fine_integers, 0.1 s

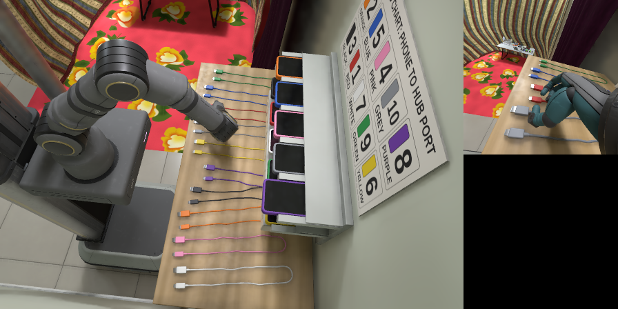R 354 227 32, -47 17 -87, 29 96 3, 14, tips 14 21 90, 14 58 91, 5 37 63. Base. Camera 459 -325 832, -1 46 -89, 99 10 4
35445,22745,3232,-3809,-25962,-1413,1437,1391,2053,9046,1422,5819,9147,530,3681,6278,0,0,0

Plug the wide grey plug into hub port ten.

34900,21312,2683,-774,-26148,-423,1411,1392,2046,9047,1423,5819,9142,530,3684,6290,22,11,0
